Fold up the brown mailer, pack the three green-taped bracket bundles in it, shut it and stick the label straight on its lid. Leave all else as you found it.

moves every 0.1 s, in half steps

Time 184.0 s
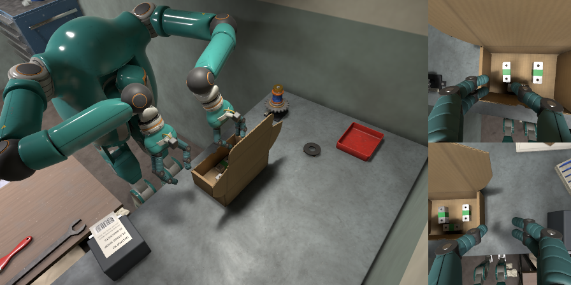C546 R460654369527593474433499426042t500470646i512529647m488529647e379608351 L500661406534594496433521429037t500528645i512474647m488474647e496606481

R488500462500510500500 L497500452498508500500 B488499522
R489500464500510500500 L497500454498508500500 B488499521
R486500467500508500500 L496500455500508500500 B489499520
R486498469500506500500 L496498457500508500500 B490499519
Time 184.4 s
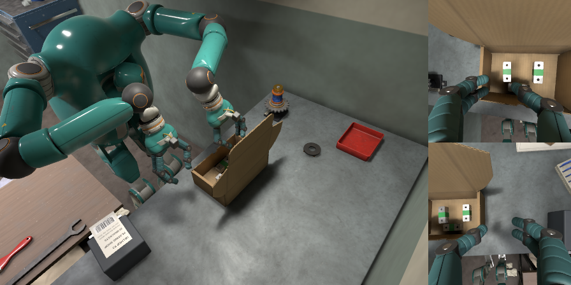C546 R460653370527593474432499426042t500470646i512529647m488529647e378607352 L500661407534594496433521429037t500528645i512474647m488474647e487606483

R488500469500506500500 L498500460500508500500 B490499518
R491502470500508500500 L498502461500506500500 B491500517
R491500472500506500500 L497500465498506499500 B492500516
R492500476500506500500 L497500467498506499500 B492499515
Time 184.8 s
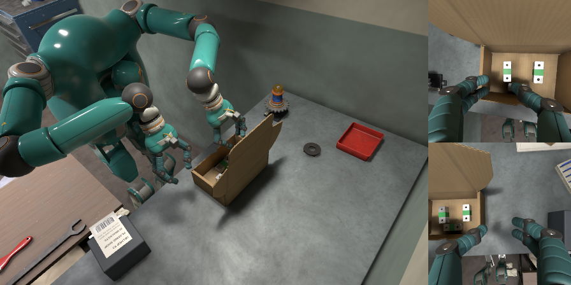C546 R461653370527593475433500426042t500470646i512529647m488529647e378607353 L500661407534594496433521428037t500528645i512474647m488474647e479606483

R491500478500506500500 L498500470500506500500 B492499513
R491500479500504500500 L496500471500506500500 B493500512
R494500483500504500500 L499500476 B494500511
R497500486500504500500 L501500481500502500500 B495500509
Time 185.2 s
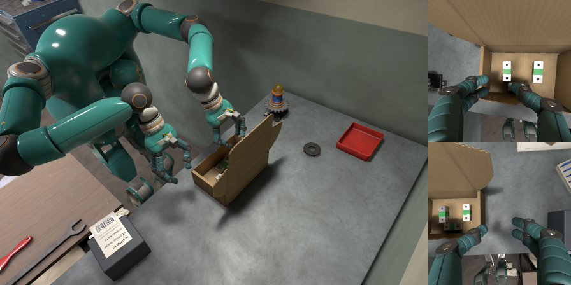C546 R461654370527593475433500426042t500470646i512529647m488529647e378607354 L500661407534594496433521428037t500528645i512474647m488474647e472606483

R497500486 L500500483500504500500 B496500508
R496500488500502500500 L499500487 B497500506
R497500492 L498500490 B498500505
R497500497500502500500 L501500494
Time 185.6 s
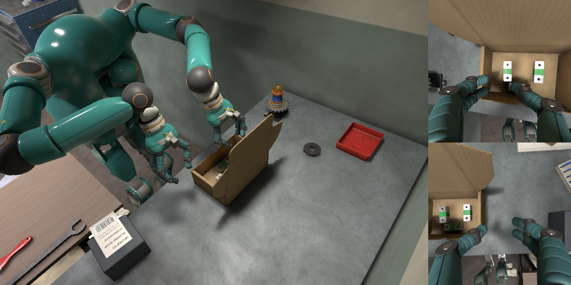C546 R461653370527593475433500426042t500470646i512529647m488529647e378607354 L500661407534594496433521428037t500528645i512474647m488474647e468606483

L502500496500502500500 B499500501
R501502498
L498500499
hold
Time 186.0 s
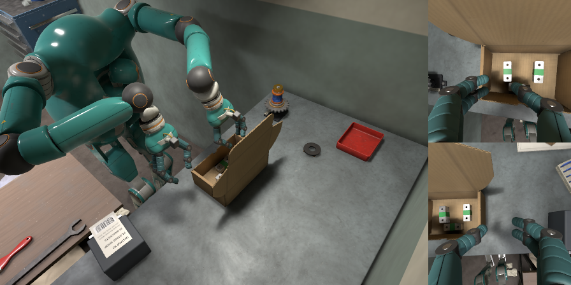C546 R461654370527593475433500426042t500470646i512529647m488529647e377607354 L500661407534594496433521429037t500528645i512474647m488474647e468606483

hold
hold
E492500
E469500
